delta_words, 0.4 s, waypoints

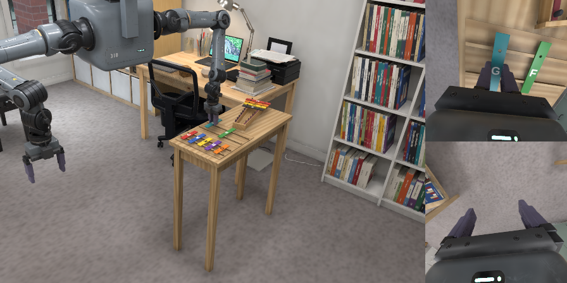R -519 753 1070, 0 100 0, 71 0 70, 94. L 60 957 1935, 9 99 11, 79 0 -62, 24. Base. Camera 1808, 3 49 87, 100 -6 0

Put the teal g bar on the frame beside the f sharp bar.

R right 0 L right 39 up 41 away 35 cw 12 close 10 B500500500
